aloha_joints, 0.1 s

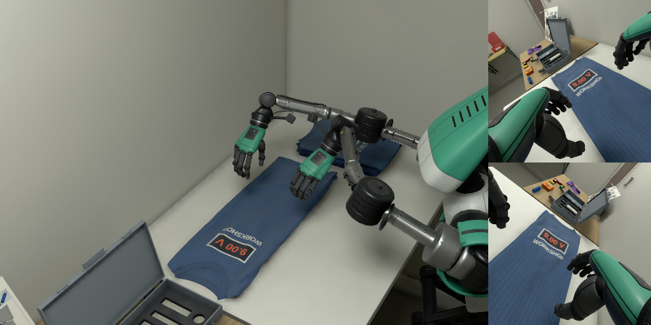R joints 116 24 -77 33 110 -83 -53, 722 -190 160, -1 0 -100, 43 90 0, 65, tips 15 7 125, 21 87 126, 4 87 125, -13 88 122, -27 86 110. L joints 129 -10 -93 71 76 -109 135, 555 -124 161, 21 -12 -97, -55 -84 -1, 65, tips 15 -6 124, 21 -87 125, 4 -87 125, -13 -87 122, -28 -90 109. Torso joints 114. Base. Camera 402 1319 1255, 19 -80 -57, -98 -20 -4
[2.250, -0.175, -1.624, 1.233, 1.321, -1.899, 2.364, 0.68, 0.015, -0.006, 0.124, 0.021, -0.087, 0.125, 0.004, -0.087, 0.125, -0.013, -0.087, 0.122, -0.028, -0.090, 0.109, 2.021, 0.412, -1.342, 0.580, 1.926, -1.455, -0.929, 0.68, 0.015, 0.007, 0.125, 0.021, 0.087, 0.126, 0.004, 0.087, 0.125, -0.013, 0.088, 0.122, -0.027, 0.086, 0.110, 0.114, 0.000, 0.000, 0.000]

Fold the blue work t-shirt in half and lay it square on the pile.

[2.250, -0.171, -1.624, 1.239, 1.322, -1.899, 2.366, 0.68, 0.015, -0.006, 0.124, 0.021, -0.086, 0.125, 0.004, -0.087, 0.125, -0.013, -0.087, 0.122, -0.027, -0.090, 0.109, 2.021, 0.413, -1.342, 0.584, 1.925, -1.453, -0.925, 0.68, 0.015, 0.007, 0.125, 0.021, 0.087, 0.126, 0.004, 0.087, 0.125, -0.013, 0.088, 0.122, -0.027, 0.089, 0.109, 0.114, 0.000, -0.005, 0.014]
